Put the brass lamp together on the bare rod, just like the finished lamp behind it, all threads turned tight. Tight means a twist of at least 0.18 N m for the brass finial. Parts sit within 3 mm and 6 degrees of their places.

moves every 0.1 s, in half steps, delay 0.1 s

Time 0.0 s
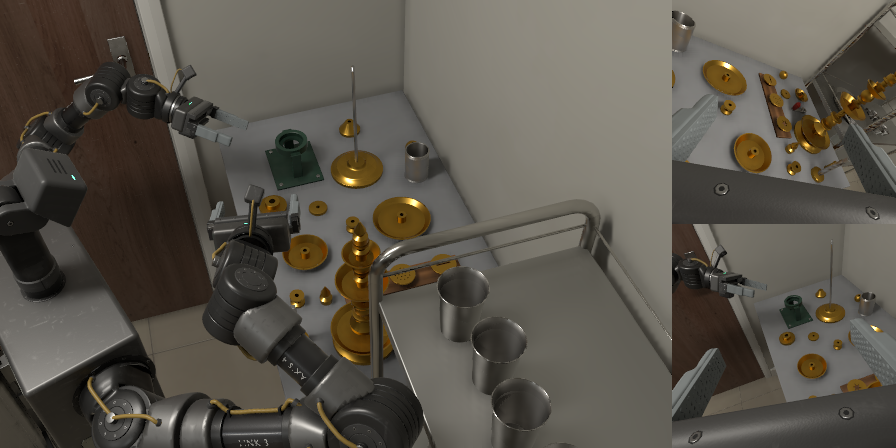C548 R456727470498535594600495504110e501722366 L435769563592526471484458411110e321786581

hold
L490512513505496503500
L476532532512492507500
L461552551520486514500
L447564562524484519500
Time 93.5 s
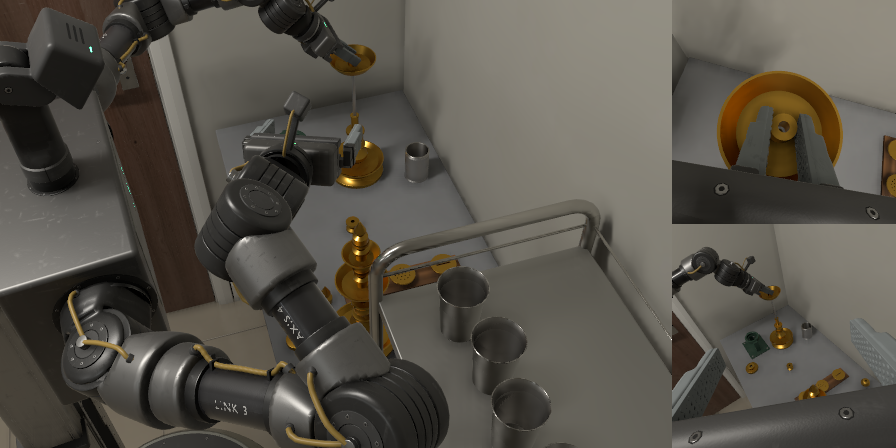C548 R484671450520535591598495480110e501666339 L499754603566572521531499405021e392714594

L498508499
L498508499
hold
hold
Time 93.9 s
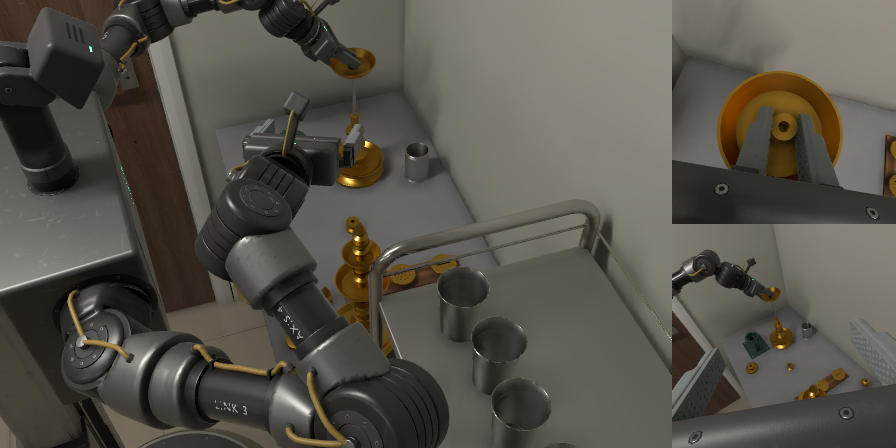C548 R484671450520535591598495480110e501666339 L498756603566572521531500405021e392714594

hold
L501522498
L501550498
L498578499
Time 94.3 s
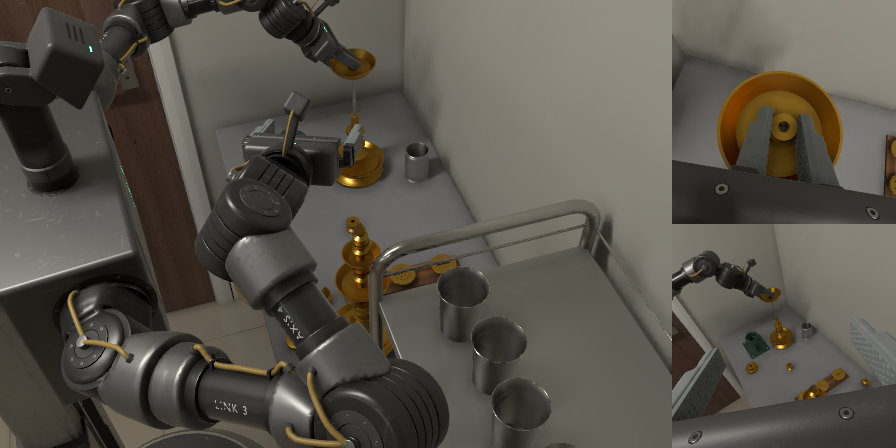C548 R484671450520535591598495480110e501666339 L499759603566572521531500405021e392717593

L498586499
L498588499e494530494
L498582499
L498570499
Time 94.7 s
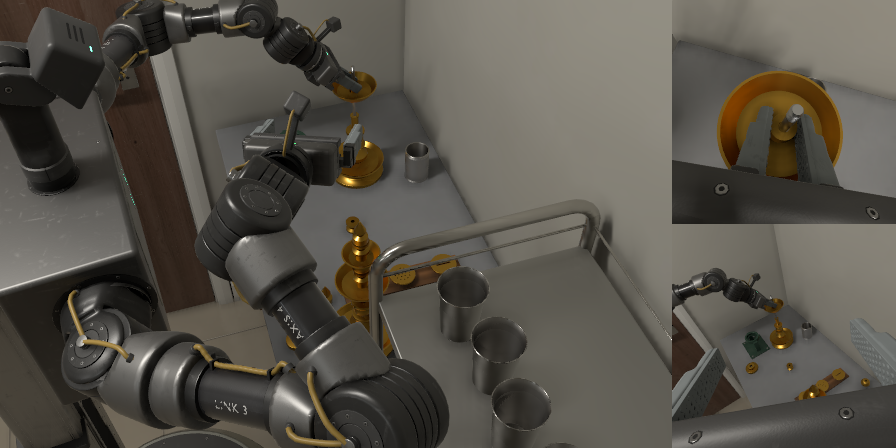C548 R484671450520535591598495480110e501666338 L499776603566572521531500405021e391723592

L497558498
L498542499
L498530499500500500519
L500516500
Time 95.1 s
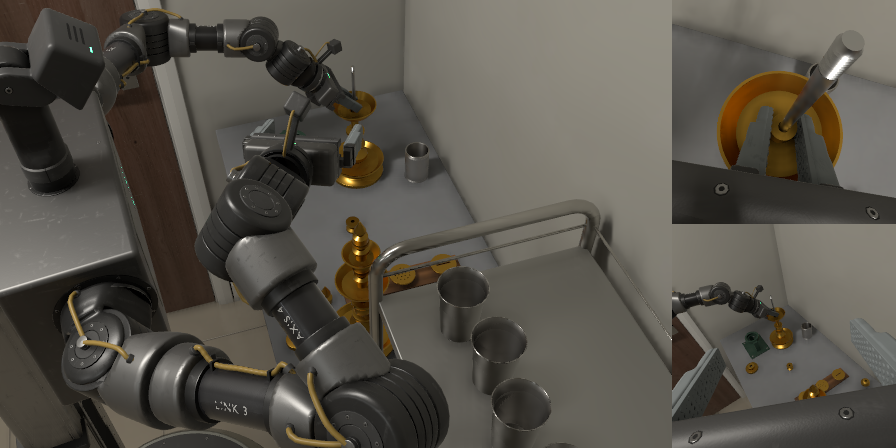C548 R484671450520535591598495480110e501666338 L499788603566572521531499405021e391727591

hold
L499500497
hold
hold
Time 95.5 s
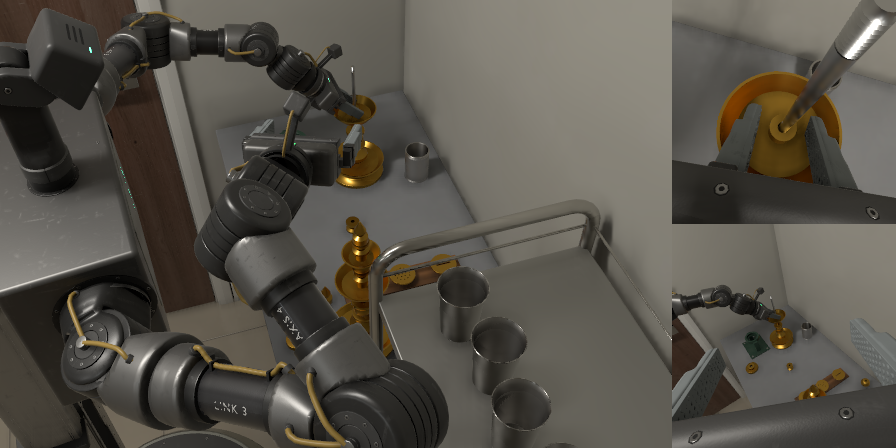C548 R483671450520535591598495480110e501666339 L499789603566572521531500405040e391728591

hold
hold
hold
L477476491
L455456478
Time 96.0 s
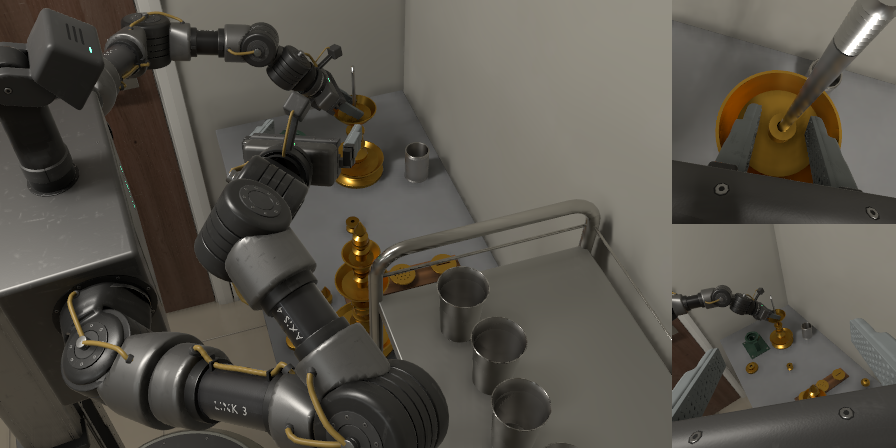C548 R484671450520535591598495480110e501666338 L497788603566572521531500405040e389727591

L438450456500504500500
L433464433500508500500
L438488412499512502500
L450510401499514502512
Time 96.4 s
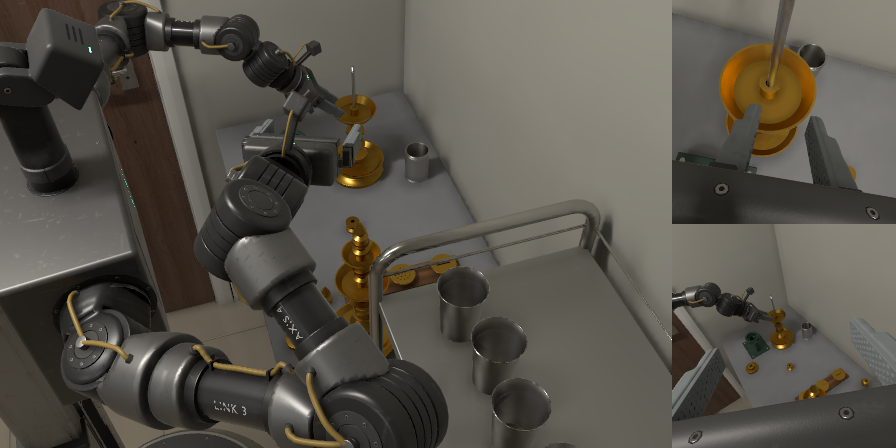C548 R483671450520535591598495480110e501666339 L485780591567572519527500404040e378721593

L458526394499516502500
L464534393500516500500
L469538391500516500500
L474540391499516502500
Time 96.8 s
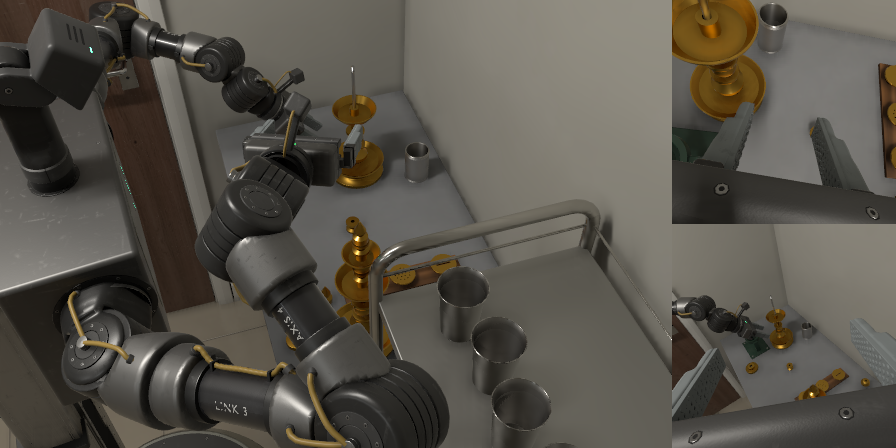C548 R484671450520535591598495480110e501666339 L477786570568572512517500401052e374724593

L479544390499516502500
L484548393499516502500
L486550394500514500500
L485550396500514500500e518556478
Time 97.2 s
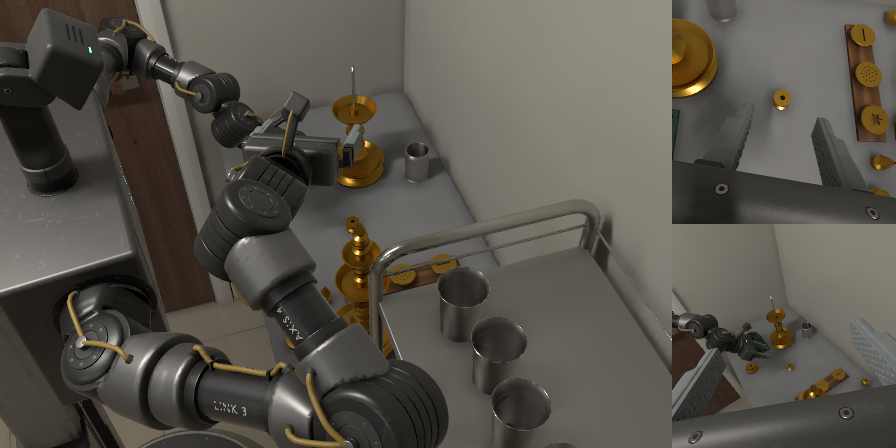C548 R484671450520535591598495480110e501666339 L473796549568573504506500400052e377734590

L479552394500514500500
L476550395499514502500
L472550398499514502500
L474550399500514500500
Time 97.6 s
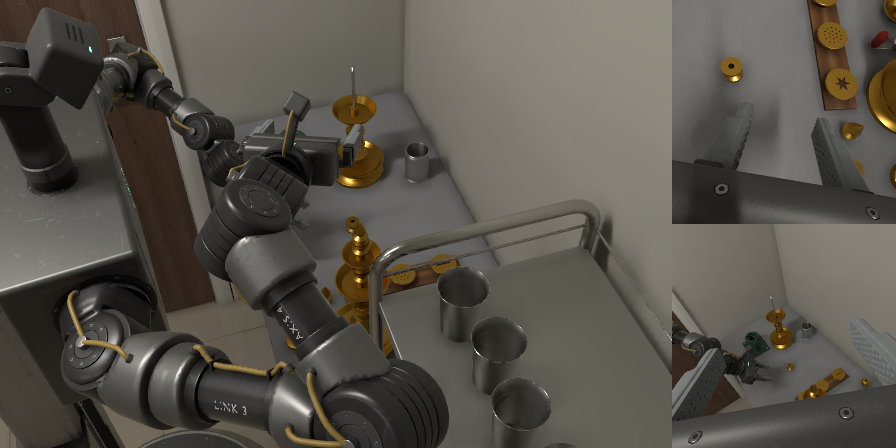C548 R483671450520535591598495480110e501666339 L468806528568574498497500400052e379747583

L471554399500514500500
L471556404500512500500
L474556415500512500500
L478556427500510500500
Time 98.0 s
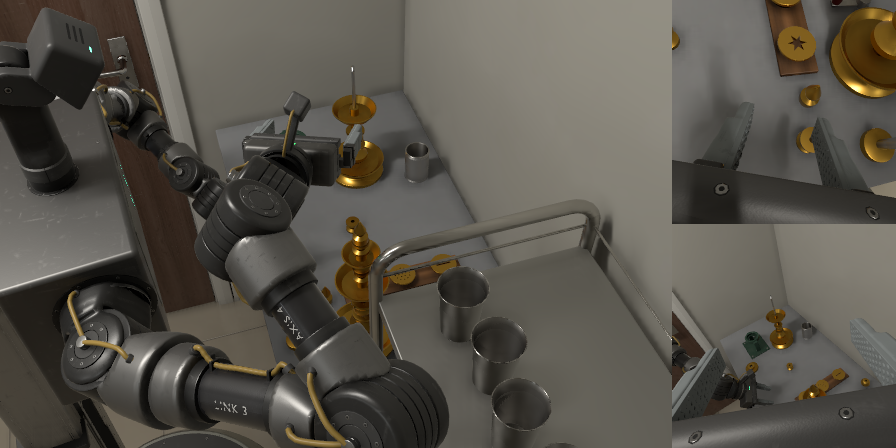C548 R483671450520535591598495480110e501666339 L462817509567574492488500401052e374764571

L486552450
L491544472501504498500
L494526487
L498510496
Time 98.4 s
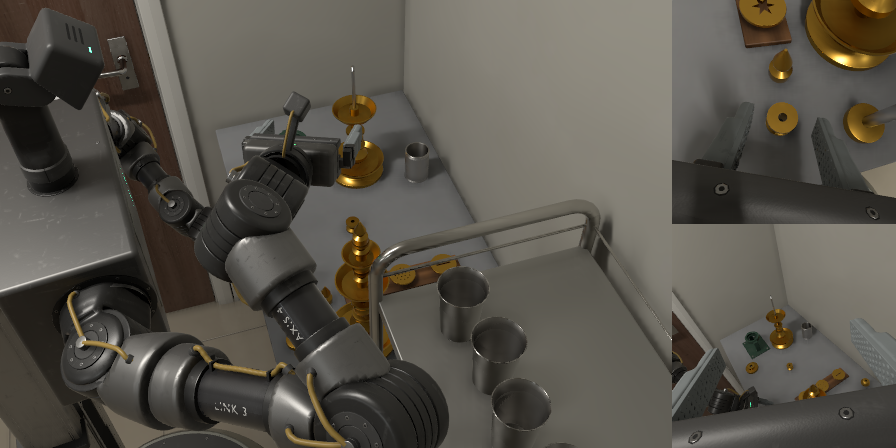C548 R484671450520535591598495480110e501666339 L460826502567574490485500401052e371771563

hold
hold
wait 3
L501500503
hold
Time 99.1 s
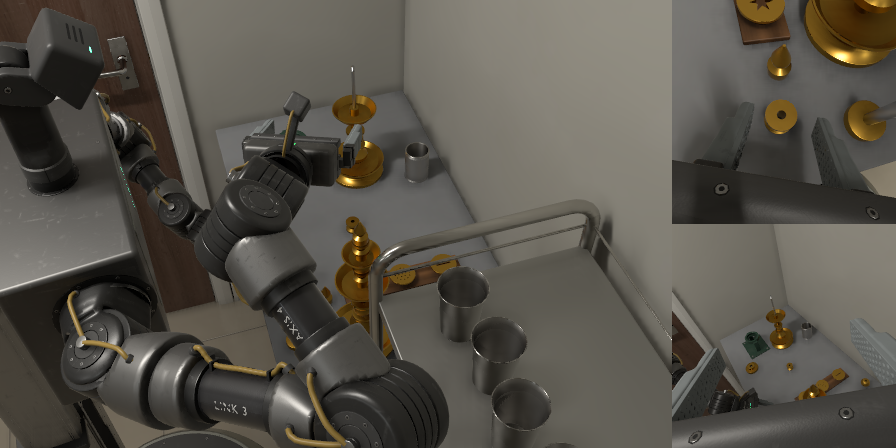C548 R483671450520535591598495480110e501666339 L460826502567574490485500401052e371771563

hold
hold
L508516498
L514532496
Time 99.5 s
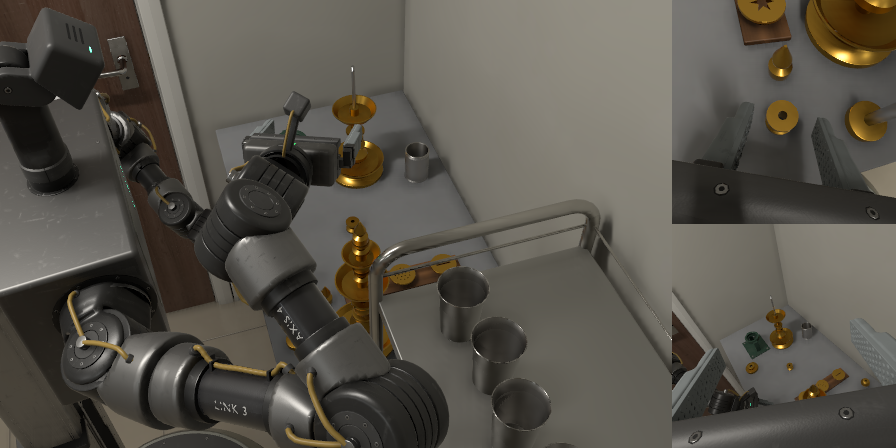C548 R483671450520535591598495480110e501666339 L461828502567574490485500401052e372771562

L516540496
L514536499
L512530500
L508524498
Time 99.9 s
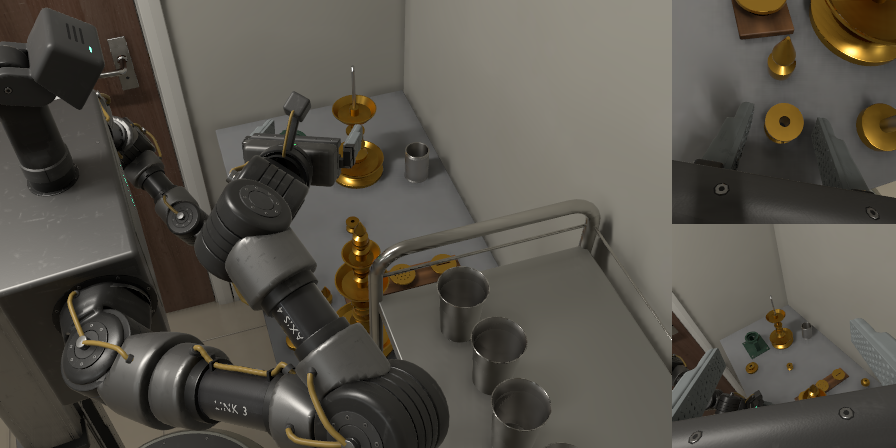C548 R484671450520535591598495480110e501666339 L464834501567574490485500401052e374774560

L504514498
hold
hold
L500500500499500502460
L500500500499500502460
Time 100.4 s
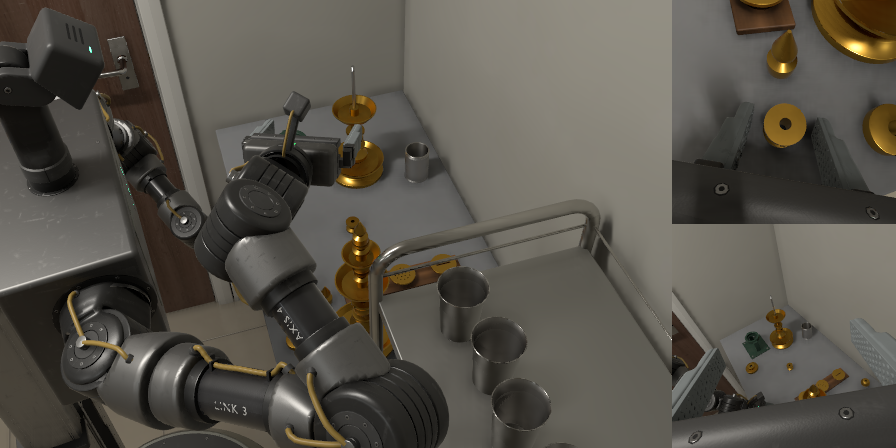C548 R484671450520535591598495480110e501666339 L464836501567574489484500401052e374774559

L501498503500500500460
L500500500500500500460
hold
hold
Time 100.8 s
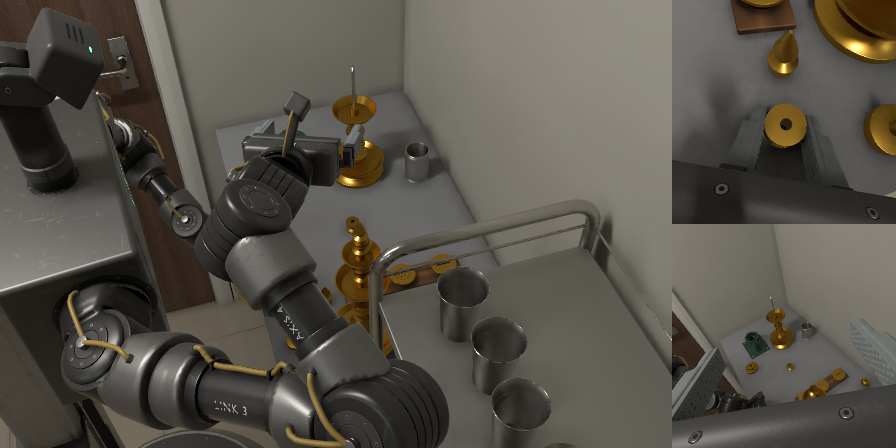C548 R484671450520535591598495480110e501666339 L464836501566574489485500401031e375774559

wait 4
L499474502
L501446505
L508420521e512466542
L516410540501496498500e522450557
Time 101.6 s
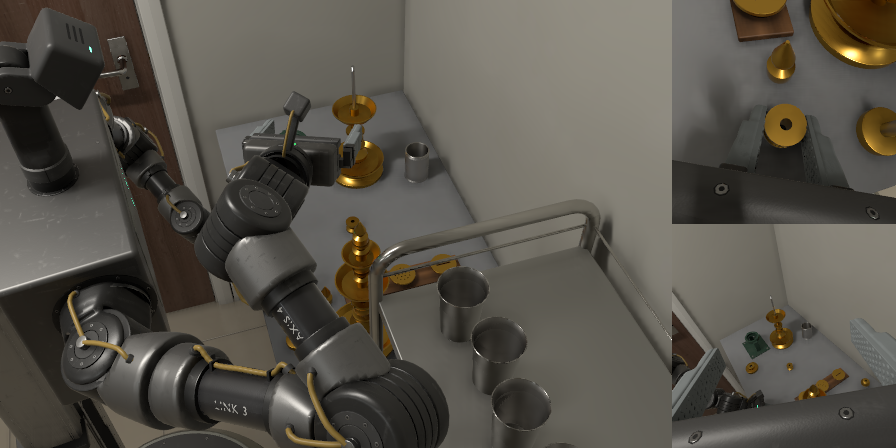C548 R484671450520535591598495480110e501666339 L464829502566574489485500401031e375771563

L523410560e531432569
L527416572500494500500
L531422581499494502500
L532426584499492502500
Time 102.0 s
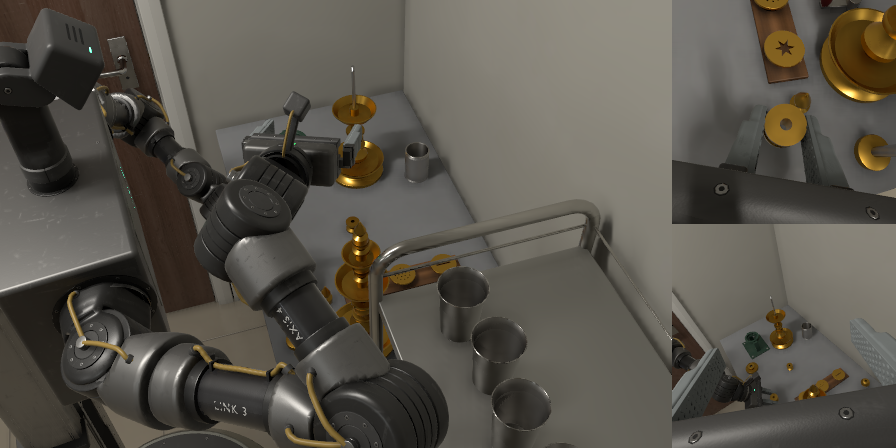C548 R484671450520535591598495480110e501666339 L470810516567574492488500401031e382756577

L531426586500492500500
L529426585500492500500
L528424582500492500500
L528422582500490500500
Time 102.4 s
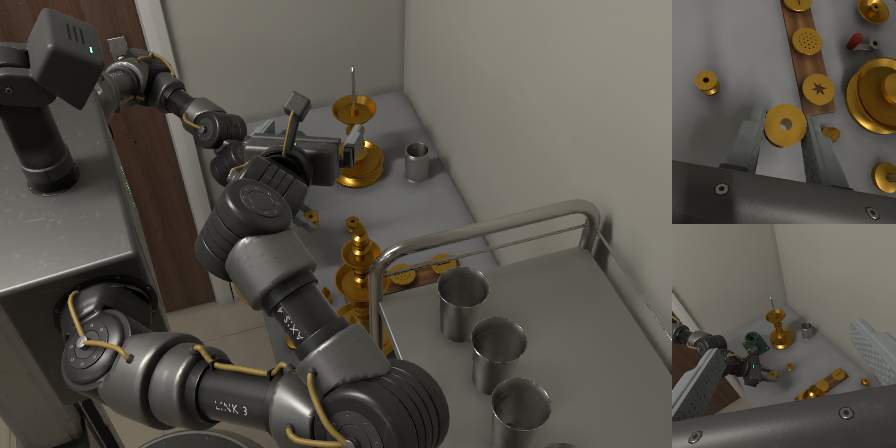C548 R484671450520535591598495480110e501666339 L476797530568574495493500400031e387740586

L527422581500490500500
L527422581500490500500
L526420578500488500500
L525418575500488500500
